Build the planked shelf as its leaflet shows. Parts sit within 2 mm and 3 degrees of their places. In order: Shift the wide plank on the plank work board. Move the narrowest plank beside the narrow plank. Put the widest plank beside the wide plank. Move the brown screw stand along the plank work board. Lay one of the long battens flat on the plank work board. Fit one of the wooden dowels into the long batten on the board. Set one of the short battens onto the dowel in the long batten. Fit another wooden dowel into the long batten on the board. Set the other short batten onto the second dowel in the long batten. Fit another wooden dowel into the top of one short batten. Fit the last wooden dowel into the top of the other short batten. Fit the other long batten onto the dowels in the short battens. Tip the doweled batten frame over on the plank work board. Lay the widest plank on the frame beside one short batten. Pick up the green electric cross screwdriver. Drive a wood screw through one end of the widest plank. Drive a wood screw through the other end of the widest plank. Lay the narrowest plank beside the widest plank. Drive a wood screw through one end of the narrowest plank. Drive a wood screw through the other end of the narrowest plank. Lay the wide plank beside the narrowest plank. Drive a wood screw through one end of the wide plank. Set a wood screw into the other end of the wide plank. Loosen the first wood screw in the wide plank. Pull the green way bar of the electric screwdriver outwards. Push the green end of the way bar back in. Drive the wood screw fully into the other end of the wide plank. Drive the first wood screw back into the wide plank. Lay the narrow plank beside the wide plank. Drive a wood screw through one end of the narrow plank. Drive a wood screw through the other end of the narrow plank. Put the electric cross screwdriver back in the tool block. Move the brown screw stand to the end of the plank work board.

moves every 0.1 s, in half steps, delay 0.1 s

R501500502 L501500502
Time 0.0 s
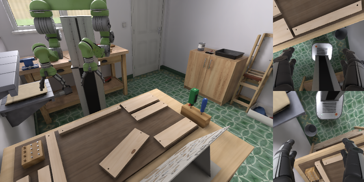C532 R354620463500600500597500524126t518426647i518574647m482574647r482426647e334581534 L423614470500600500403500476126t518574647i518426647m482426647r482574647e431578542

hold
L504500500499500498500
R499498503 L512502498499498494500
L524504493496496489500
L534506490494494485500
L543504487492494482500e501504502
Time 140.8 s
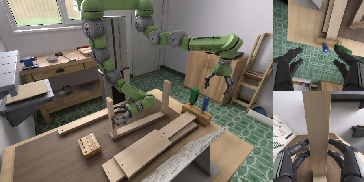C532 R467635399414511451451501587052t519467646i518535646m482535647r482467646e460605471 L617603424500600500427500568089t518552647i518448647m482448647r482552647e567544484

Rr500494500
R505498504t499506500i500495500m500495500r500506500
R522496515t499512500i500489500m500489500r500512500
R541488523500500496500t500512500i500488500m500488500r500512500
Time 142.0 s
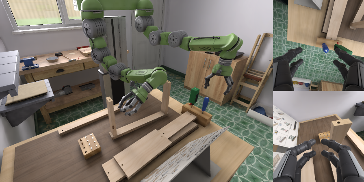C532 R485610386430561463462511592010t518487645i518513644m482513645r482487644e470589460 L617603424500600500427500568089t518552647i518448647m482448647r482552647e567544484

R466444428516520436500t500492503i500509504m500509504r500491504
R446470438514522437500
R425506453514522437500i500508503
R411534465513522435500t500498501
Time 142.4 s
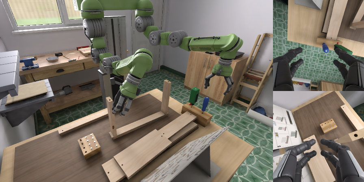C532 R478602372459589480482513597014t518485646i518514646m482515646r482485646e465573446 L617603424500600500427500568089t518552647i518448647m482448647r482552647e567544484

R401560480512520440500
R401572492511518447500
R405586503511514455500
R409590510509512460500
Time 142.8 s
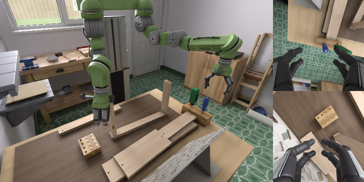C532 R459615369497600492500508600017t518483647i518516646m482516646r482484646e447578444 L617603424500600500427500568089t518552647i518448647m482448647r482552647e566544484

R415594516508512470500
R421594522504510479500
R428596527500508484500
R433594529499508487500
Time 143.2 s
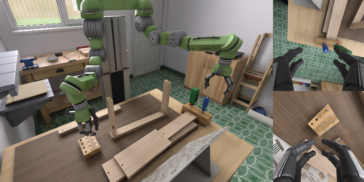C532 R443634372517599497509502600017t518483647i518516646m482516646r482484646e435587449 L617603424500600500427500568089t518552647i518448647m482448647r482552647e567544484

R443584525499508487500
R452568521500508488500
R459546509501508490500
R466526501501508495500
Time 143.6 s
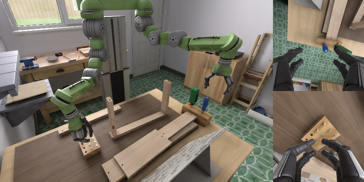C532 R432650376526597496514500599017t518483647i518516646m482516646r482484646e429595455 L617603424500600500427500568089t518552647i518448647m482448647r482552647e567544484

R480510497
hold
hold
hold
